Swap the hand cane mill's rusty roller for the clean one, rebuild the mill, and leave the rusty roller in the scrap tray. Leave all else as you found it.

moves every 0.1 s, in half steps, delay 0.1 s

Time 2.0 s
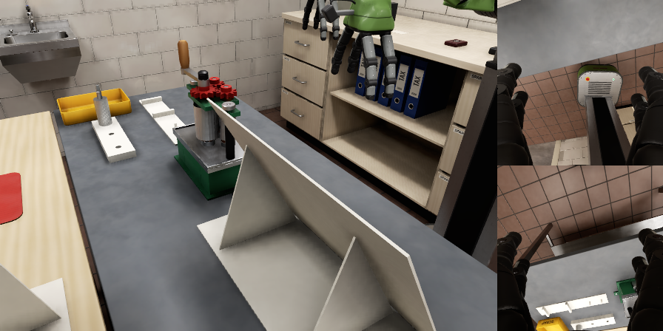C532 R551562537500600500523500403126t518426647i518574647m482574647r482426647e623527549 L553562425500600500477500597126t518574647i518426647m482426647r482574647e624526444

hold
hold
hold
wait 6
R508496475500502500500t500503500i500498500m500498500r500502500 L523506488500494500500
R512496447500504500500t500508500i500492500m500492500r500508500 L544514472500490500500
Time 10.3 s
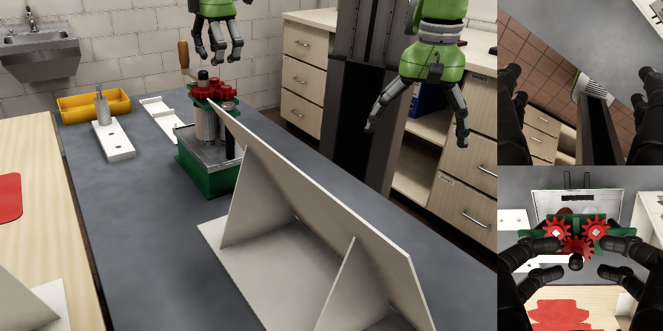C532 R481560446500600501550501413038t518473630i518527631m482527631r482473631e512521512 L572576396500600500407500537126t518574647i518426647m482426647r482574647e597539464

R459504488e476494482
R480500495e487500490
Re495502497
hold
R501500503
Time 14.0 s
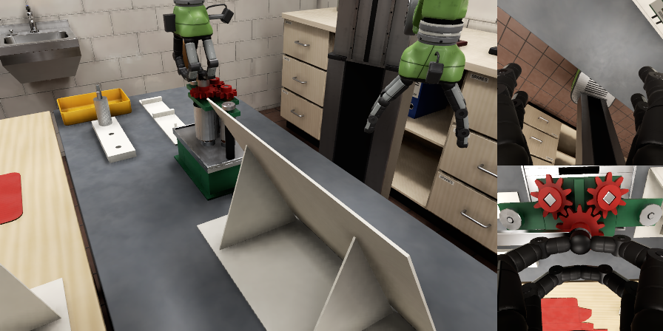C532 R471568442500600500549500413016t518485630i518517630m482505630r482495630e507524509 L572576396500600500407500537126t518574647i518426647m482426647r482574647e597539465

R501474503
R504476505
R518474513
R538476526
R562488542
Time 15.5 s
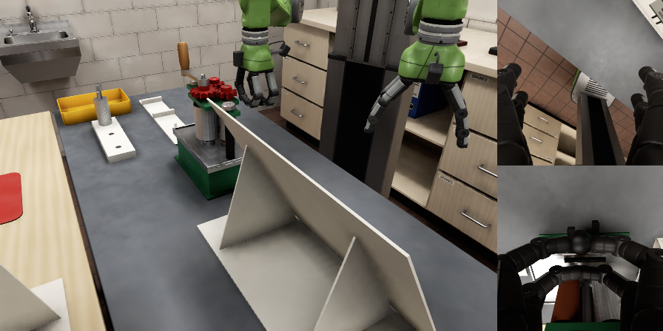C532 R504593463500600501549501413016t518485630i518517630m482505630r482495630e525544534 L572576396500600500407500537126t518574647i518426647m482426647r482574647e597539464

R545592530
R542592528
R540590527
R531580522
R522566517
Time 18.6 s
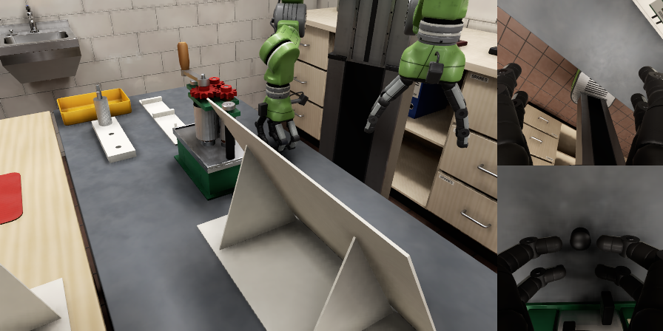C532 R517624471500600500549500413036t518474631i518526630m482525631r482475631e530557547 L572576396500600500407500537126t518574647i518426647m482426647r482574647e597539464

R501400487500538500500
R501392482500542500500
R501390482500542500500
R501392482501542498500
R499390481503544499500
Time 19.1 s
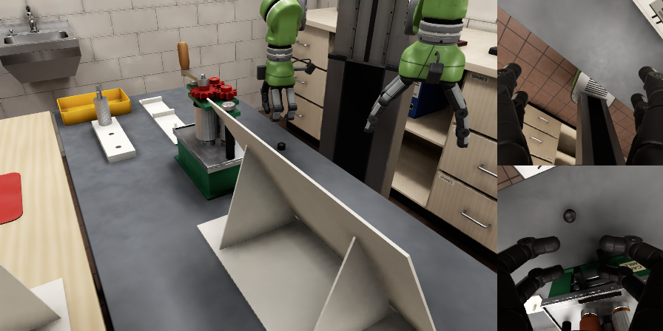C532 R517599467500600499518499402038t518473631i518527630m482527631r482473631e530551543 L572576396500600500407500537126t518574647i518426647m482426647r482574647e597539464

R500390479502544501500
R500390479500544500500
R499394477500542500500
R499414469501540498500
R494440462501536498500
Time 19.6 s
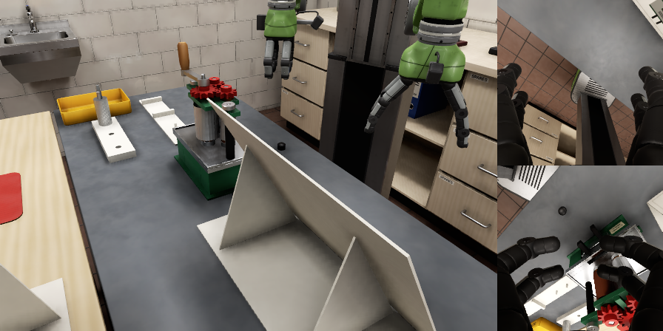C532 R517570461500600499479499402038t518473631i518527630m482527631r482473631e528536533 L572576396500600500407500537126t518574647i518426647m482426647r482574647e597539464

R471468465500534500500
R446488474500536500500
R417498488500540500500
R398500502499542502500
R391500510499542502500
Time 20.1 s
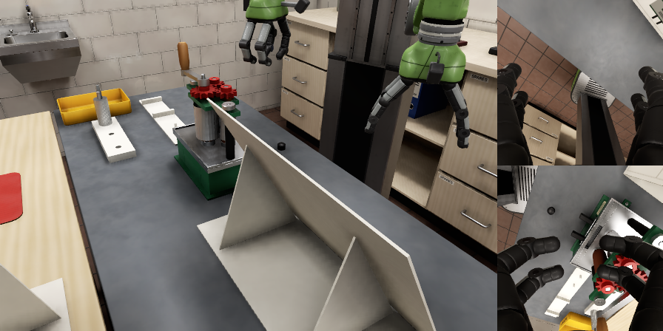C532 R506562453500600501447501415038t518473631i518527630m482527631r482473631e524527523 L572576396500600500407500537126t518574647i518426647m482426647r482574647e597539464

R390498512499542502500e458496485
R390498512499540502500e453490485
R394498509499540502500e452488484
R413500508499534502500e458492485
R436498508499524502500e469494490
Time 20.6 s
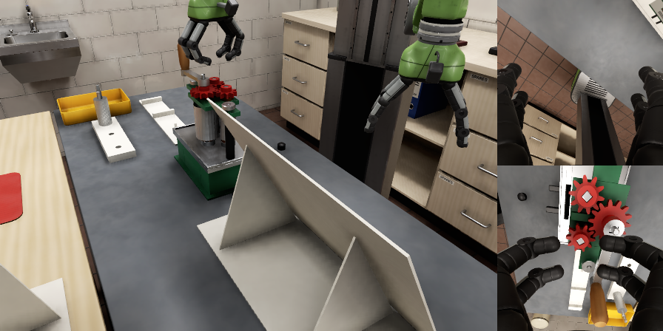C532 R475562455501600501417501444038t518473631i518527630m482527631r482473631e510525518 L572575396500600500407500537126t518574647i518426647m482426647r482574647e597539465

R467498506498512503500e484500496
R489498503
R501500503499500502500
R503498502
R503502502498500499500t500505500i500497500m500497500r500503500
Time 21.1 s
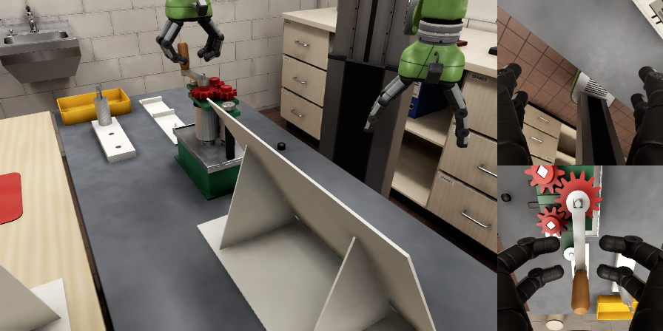C532 R468562456500600500413500451038t518473631i518527630m482527631r482473631e508525517 L572575396500600500407500537126t518574647i518426647m482426647r482574647e597539465

R501516503493500496500t500507500i500495500m500495500r500506500
R500534504488500493500t500506500m500495500
R500544504490500494500i500495500m500496500
R501544503t500501498i500495498m500495497r500505497
R501528503496500500500t500498500i500498500m500499500r500501500
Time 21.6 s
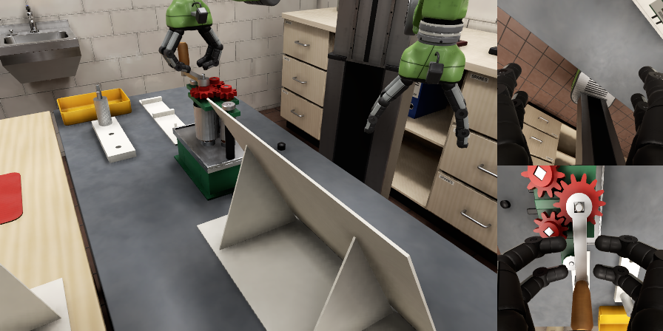C532 R469569456504600494413500451027t518479631i518522630m482522631r482478631e508531520 L572576396500600500407500537126t518574647i518426647m482426647r482574647e597539465

Rt500499499i500496498m500496498r500505498
Rt500505498i500489496m500489496r500511496
Rt500501500i500498500m500498500r500502500
Rt500501501i500500502m500500502r500500502
Rt500503502i500504503m500504503r500497502
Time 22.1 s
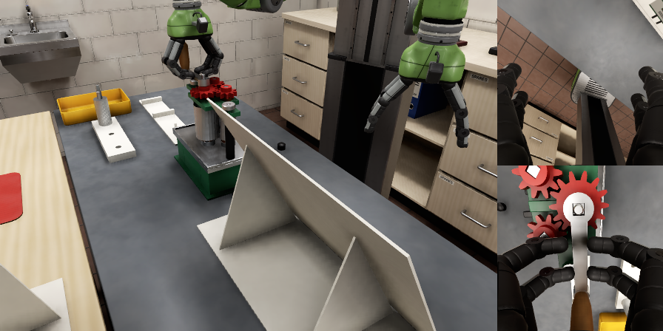C532 R469572455504600492413500451016t518482629i518514628m482514628r482486628e508535520 L572576396500600500407500537126t518574647i518426647m482426647r482574647e597539465

hold
Rt500505500
Rt500505500
Rt500505500
Rt500499500i500499500m500499500
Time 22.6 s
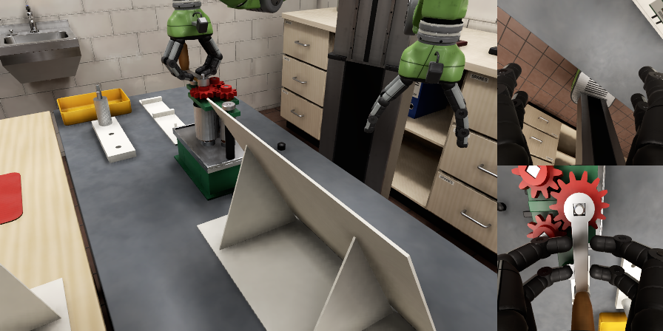C532 R469572455504600492413500451015t518487631i518518631m482518631r482483630e508535520 L572576396500600500407500537126t518574647i518426647m482426647r482574647e597539465

Rt500502497i500492496m500492496r500507496
Rt500508493i500483490m500483490r500517491
Rt500515489i500477484m500476484r500523485
Rt500515491i500480487m500480487r500520488
R501496503500500500500t500514491
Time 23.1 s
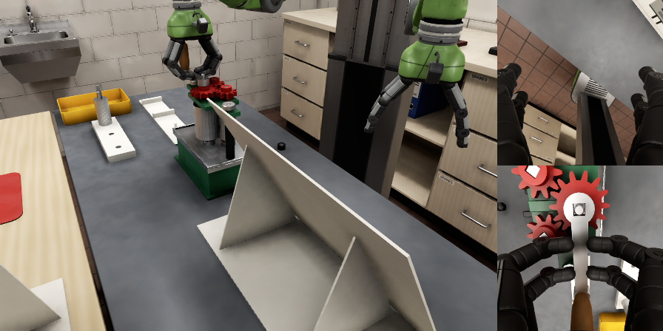C532 R469573455504600493413500451011t518487629i518514629m482514629r482487628e508535520 L572576396500600500407500537126t518574647i518426647m482426647r482574647e597539465

hold
R501498503i500479487
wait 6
R501496503503500502500
R501492503509500505500
R502492501510500506500
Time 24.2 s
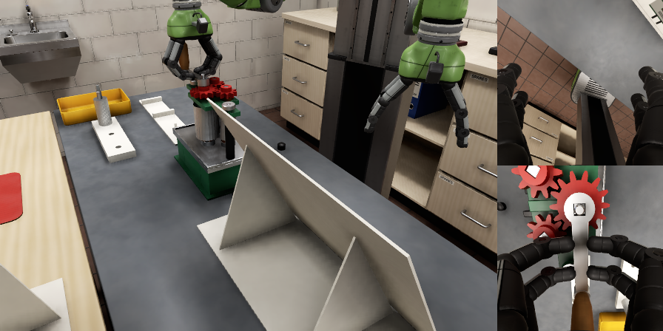C532 R469572456503600494413500451011t518488630i518514629m482514629r482487628e508534520 L572576396500600500407500537126t518574647i518426647m482426647r482574647e597539465

R502490501509500505500
R502480501505500503500
R501468503
R501460503
R499462506
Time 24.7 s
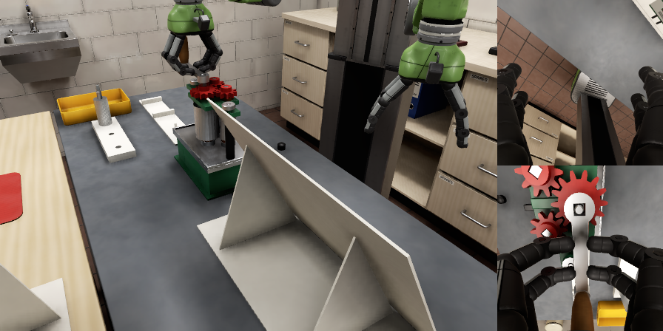C532 R469568455500600500413500451011t518488630i518514629m482514629r482487628e508530518 L572576396500600500407500537126t518574647i518426647m482426647r482574647e597539465

R495464520
R491474541
R485498567e509494544
R480524588e513512558
R477542597e517532560
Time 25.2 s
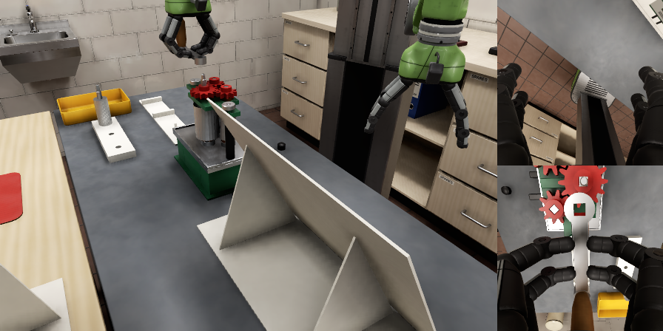C532 R467562463500600499413499451011t518488630i518514629m482514629r482487628e509525523 L572576396500600501407500537126t518574647i518426647m482426647r482574647e597539465

R477552597
R476556595
R477556593m500480487r500520486
R478556591
R480556592
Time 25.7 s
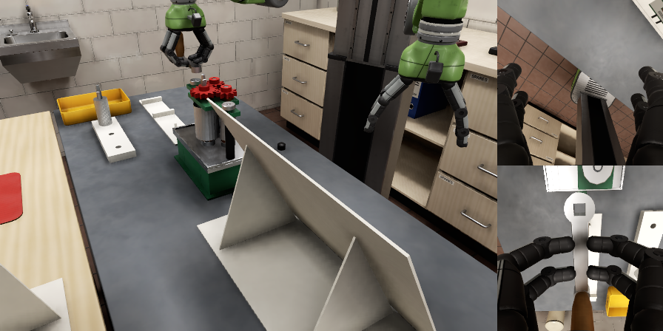C532 R460575488500600499413500451011t518488630i518514629m482514629r482487628e515535539 L572575396500600500407500537126t518574647i518426647m482426647r482574647e597539464

R479556594
R479554594
R477554593
R478554591e518516524
R480554592
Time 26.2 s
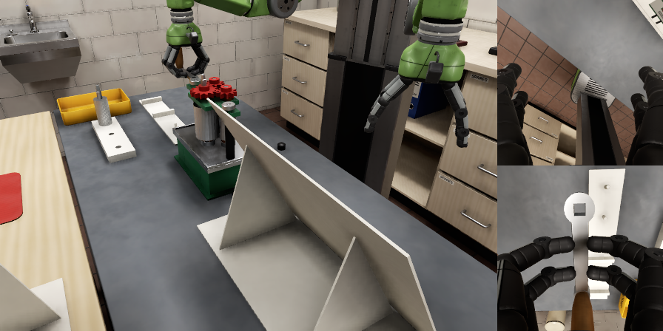C532 R454590512500600499413500450011t518488630i518514629m482514629r482487628e521543548 L572575397500600500407500537126t518574647i518426647m482426647r482574647e597539464

R480554592
R478554591
R477554593
R477554593
R477554593
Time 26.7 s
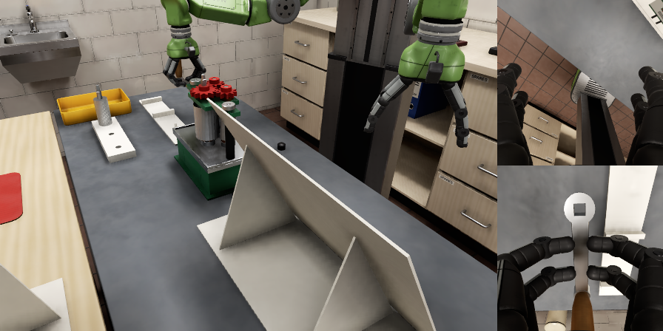C532 R448605536501600499413500450011t518488630i518514629m482514629r482487628e523548553 L572575396500600500407500537126t518574647i518426647m482426647r482574647e597539464

R478554591
R480554588
R482554573
R487550555
R492540530
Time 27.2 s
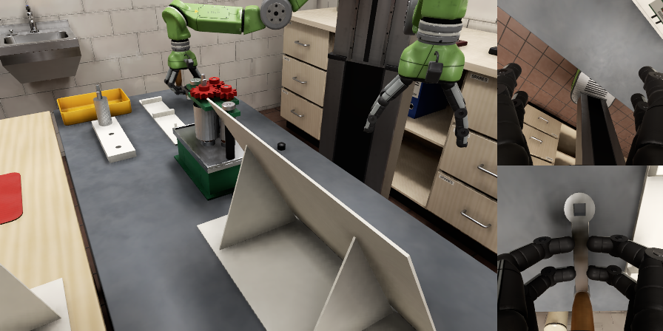C532 R443620559501600499413500451011t518488630i518514629m482514629r482487628e519552555 L572575397500600500407500537126t518574647i518426647m482426647r482574647e597539464

R499530511
R502514501
R503506499
R503506499
hold
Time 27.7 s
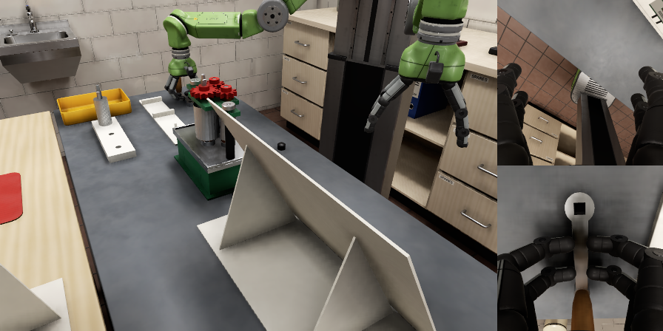C532 R442626563500600500413500451011t518488629i518514629m482514629r482487628e518554556 L572575396500600500407500537126t518574647i518426647m482426647r482574647e597539464

R499500502
Rm500480488r500520485
hold
hold
hold
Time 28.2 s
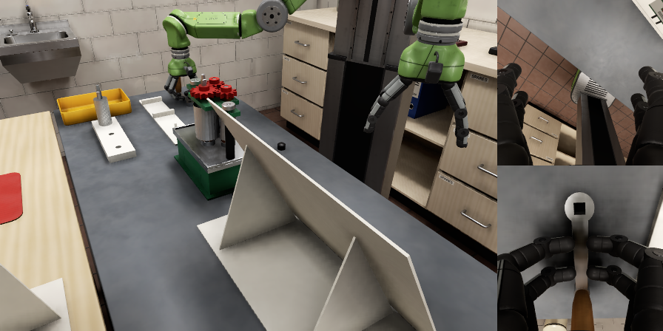C532 R441626563500600500413500451011t518488630i518514629m482514629r482487628e517554556 L572575396500600500407500537126t518574647i518426647m482426647r482574647e597539464

R502498501
hold
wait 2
R502500501t500511493i500484491m500484492r500516489
R503504499t500504498i500494498m500494498r500506497
R505506498t500499500i500501500m500501500r500499500
